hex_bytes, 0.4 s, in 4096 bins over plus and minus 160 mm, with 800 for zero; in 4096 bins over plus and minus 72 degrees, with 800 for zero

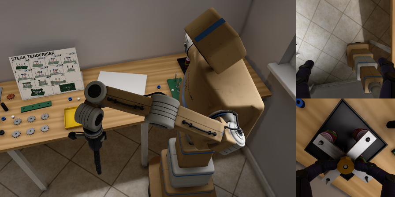R 377 1217 1426, 0 100 0, -59 0 -81, 28, tips 0 -22 130, 0 22 130. L -168 847 434, 0 100 0, -8 0 100, 126, tips 0 75 146, 0 -74 147. Base. Camera 1336, 1 77 64, 100 -1 0

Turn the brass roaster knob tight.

7F77FF7FE8077F57F6EB48008307E980077E7D28047FF802800800800000800800800800800800800800800
